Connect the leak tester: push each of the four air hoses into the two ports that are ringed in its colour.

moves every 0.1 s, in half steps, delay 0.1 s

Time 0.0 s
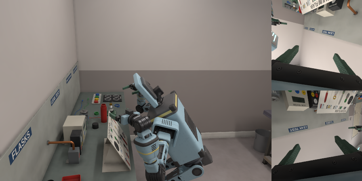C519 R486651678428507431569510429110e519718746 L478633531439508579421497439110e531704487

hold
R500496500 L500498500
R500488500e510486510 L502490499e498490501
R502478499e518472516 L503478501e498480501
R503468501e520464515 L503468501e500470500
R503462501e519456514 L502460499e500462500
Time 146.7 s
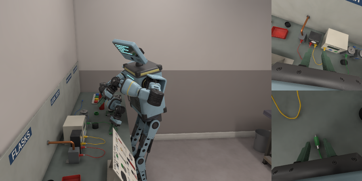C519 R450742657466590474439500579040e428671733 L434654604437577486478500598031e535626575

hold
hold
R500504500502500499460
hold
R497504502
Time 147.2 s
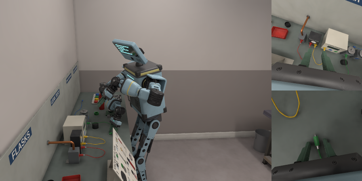C519 R451744657467591474439500579032e428671732 L434654604437577486478500598031e535626575

hold
hold
hold
R495502503
R495494503
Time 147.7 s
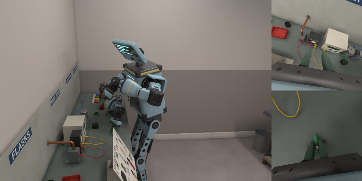C519 R451744657467591474439501579013e428671732 L434654604437577486478500598031e535626575

R494482502
R494460499500502500500
R492440498500504500500
R483420497500506500500e479458497
R479408497500508500500e478448496
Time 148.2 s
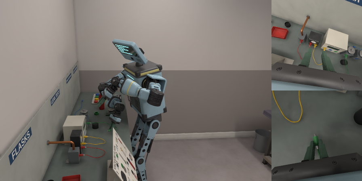C519 R449734657466591475440500580013e426668733 L434654604437577486479500598031e535626575

R473400496500512500500e479448497
R468398495502514499500e482448498
R466400496502514499500e484448498
R465398495500514500500e486446497
R462400494500516500500e489448495
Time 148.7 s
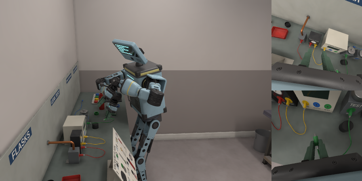C519 R441706656464591479450500586013e420654733 L434654604437577486478500598031e535626575

R459404494501518502500e492450496
R449408493501520502500e495450496
R441416492500524500500e498452497
R437432492500528500500
R437454492500528500500
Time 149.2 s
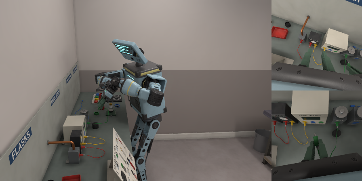C519 R427681654460591487468500595013e418640732 L434654604437577486478500598031e535626575

R445486494500524500500
R456518496500518500500
R472554497501512502500
R484582498499506503500
R493600500498504501500e504548502
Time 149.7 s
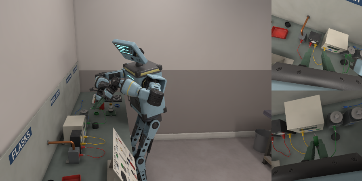C519 R416685653459591495485499599013e419640730 L434654604437577486478500598031e535626575

R496606501e507550503
R496608501500502500500e510554500
R496606501500502500500e513554498
R496606501500502500500e518552498
R497598499500502500500e519550497
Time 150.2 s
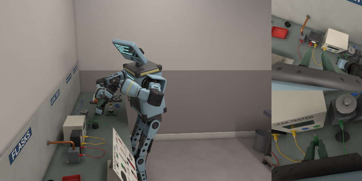C519 R414714653458591496488499599013e421654730 L434654604437577486478500598031e535627575

R498584501e519542497
R498570501500502500500e518534498
R497544499
R501528502
R500512500
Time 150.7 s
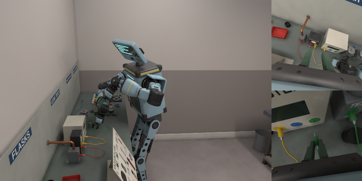C519 R413733653458591496489499599013e426664729 L434654604437577486478500598031e535626575

hold
R500500500
hold
R498498501
R492498503
R485498503498500501500
R478498503
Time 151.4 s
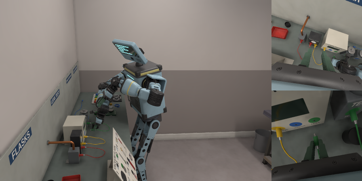C519 R413734653458591496489499599013e427665729 L434654604437577486478500598031e535626575

R476498504
R476498504
R475498502
R478498500
R484500498
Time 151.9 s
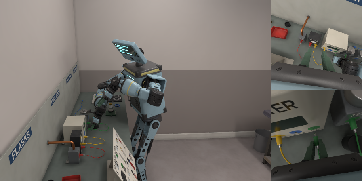C519 R406733654458591496489500599013e425664731 L434654604437577486478500598031e535626575

R487500499498500501500
R487500499
R486498500
R486498500499500503500
R484498501
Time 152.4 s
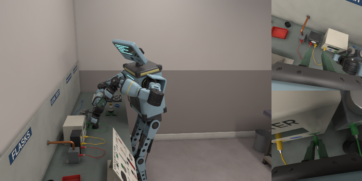C519 R403733654458591495489501599013e425664731 L434654604437577486478500598031e535626575

R478498500499500506500
R472496502500500507500
R468496502
R465494502500502510500
R461494503
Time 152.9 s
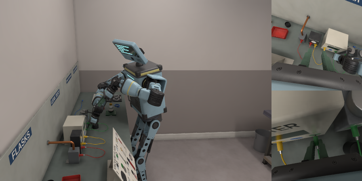C519 R402733654458591495488500599013e425664731 L435654604437577486478500598031e535626575

hold
hold
hold
hold
R478494503500502507500
R488496503501502504500e496492498
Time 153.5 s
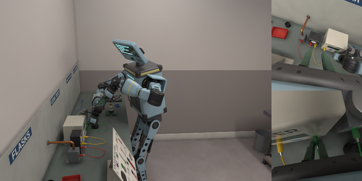C519 R401733654457590494488501599013e425664731 L435654604437577486478500598031e535626575

R497498502501502502500e498492497
R503498501500502500500
hold
R504500502
hold
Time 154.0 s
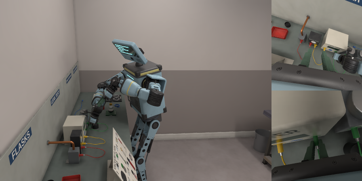C519 R401733654458591495489501599013e425663731 L434654604437577486479500598031e535626575

hold
R500500500500500500500
hold
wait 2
R500500500
hold
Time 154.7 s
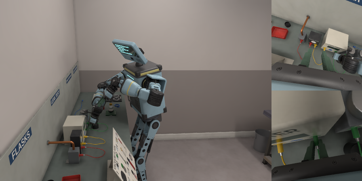C519 R401733654457590495489501599013e425663731 L434654604437577486478500598031e535627575

hold
hold
R500500500500500500518
hold
hold
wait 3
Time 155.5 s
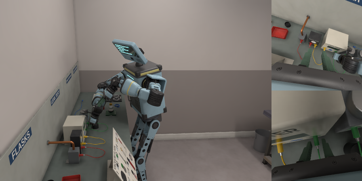C519 R401733654457590495489501599031e425664731 L434654604437577486478500598031e535626575

R503490501
R509480503502500499509
R511466512502502499500
R510456522502506499500
R509446538499510498500
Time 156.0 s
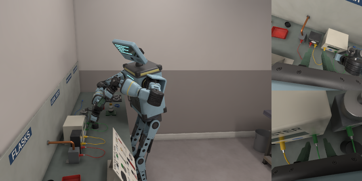C519 R402728655458591496490500600040e423662732 L434654604437577486478500598031e535626575

R507438553499512498500
R502438571502516499500e461468556
R499442583502520499500e462468565
R492452592501522497500e466478571
R486460597501524497500e471484578
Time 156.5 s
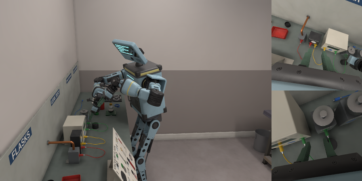C519 R404712673458591501504501600040e414655746 L434654604437577486479500598031e535627575

R478470599501524497500e476488579
R471480600502524499500e481490583
R464488600502526499500e487492584
R459492600501526497500e492494585
R458496601501524497500e496494587
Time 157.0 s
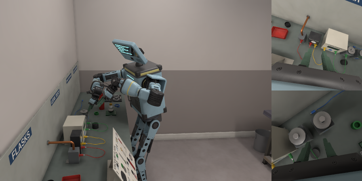C519 R396705700461592511527500596040e408651768 L434654604437577486479500598031e535626575

R459496600501524497500e501494584
R459496600501526497500e506492583
R456494600502526499500e512490581
R456496600500524500500e515490579
R459496600499524498500e518488577
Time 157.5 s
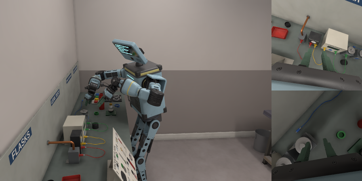C519 R385704727467592519549500587040e409650791 L434654604437577486479500598031e535626575

R459496600501524497500e519488571
R456492600502524499500
R460496597500524500500
R460496597499524498500
R459494600499524498500
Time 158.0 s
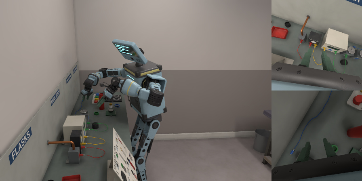C519 R373703755473593525567499574040e415647811 L434654604437577486479500598031e535626575

R459494600500524500500e524484546
R458496599500526500500
R458496599499524498500
R461498599499522498500
R463500598500522500500
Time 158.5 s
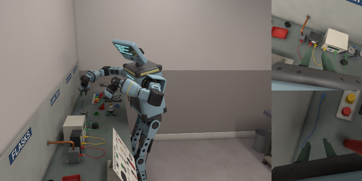C519 R362702782481594529582499557040e421644823 L434654604437577486479500598031e535627575

R466508596501516502500
R468518595503510501500
R470530595e515498519
R474540593504498502500e515498519
R477546591504492502500
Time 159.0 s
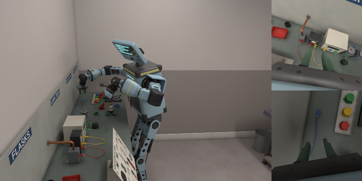C519 R353707808484593532588499548040e426643829 L434654604437577486478500598031e535627575

R480550591504490502500
R480550591502490503500
R479552589503490505500
R480554581504492502500
R483554572504492502500
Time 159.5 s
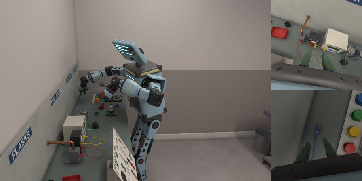C519 R347720833479592534584499555040e430646833 L434654604437577486479500598031e535627575

R485548556
R489540541501496502500
R494530523501496502500
R498520511
hold
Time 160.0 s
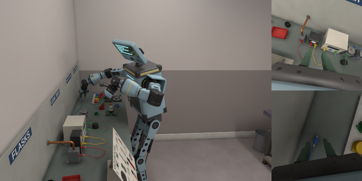C519 R344732845476591534581499559040e428652830 L434654604437577486478500598031e535627575

R499502498
hold
hold
R496518498500502500500
R492536496500504500500
R492544496
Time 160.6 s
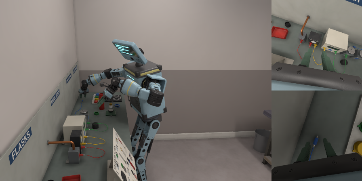C519 R344733845476591535581499558040e428653829 L434654604437577486478500598031e535627575

R493540497501502502500
R494534499
R500530500500502500500
R500516500
hold
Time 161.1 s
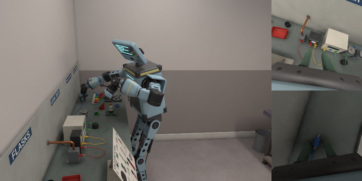C519 R342744844476591535583500556040e424660821 L434654604437577486479500598031e535627575

R500508500
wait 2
R500506500
R500504500499498498460
R500502500
R504502502502500499500
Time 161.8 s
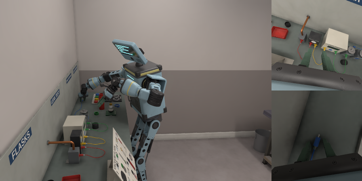C519 R342744843476591534583501556031e424660821 L434654604437577486478500598031e535627575

hold
hold
R501500502
R501496502
R502488499e499486506
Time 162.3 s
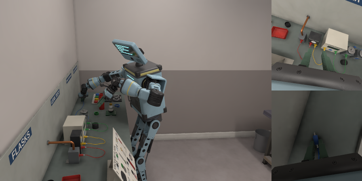C519 R342744844476590535583500556013e424660822 L434654604437577486478500598031e535627575

R502480492500498500500
R502474484501496502500
R502474482503496501500
R499468477503496501500
R500464471501494502500
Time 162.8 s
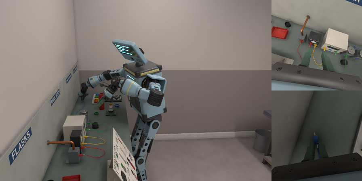C519 R343738841475590536581500558013e426656825 L434654604437577486478500598031e535626575

R500458464502492503500
R502452460504490502500
R503450454504490502500
R500446450504490502500
R501438444505488504500
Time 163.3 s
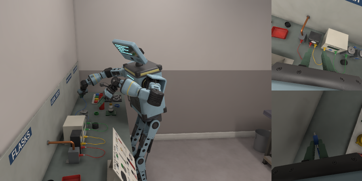C519 R343726831470588536576500564013e428650830 L434654604437577486478500598031e535626575

R502434438505486504500
R500430432504484507500
R499428428504484507500e496476501
R500426422506484505500
R501426420506482505500
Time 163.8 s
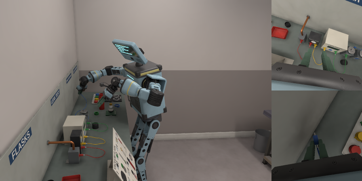C519 R343708814461585535567500574013e429644833 L434654604437577486478500598031e535627575

R501428420504482507500
R501428420504482507500
R500426418504482507500
R498426419504482507500
R500426418504484507500e475478471
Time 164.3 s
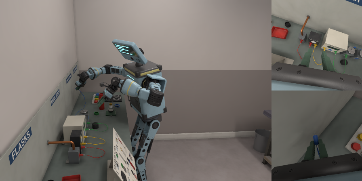C519 R344688792450580532553500585013e425640829 L434654604437577486478500598031e535627575

R500428418503484508500e476476468
R500426418503482508500e475478466
R501426420503482508500e475478464
R501430420503482508500
R500424418504482509500
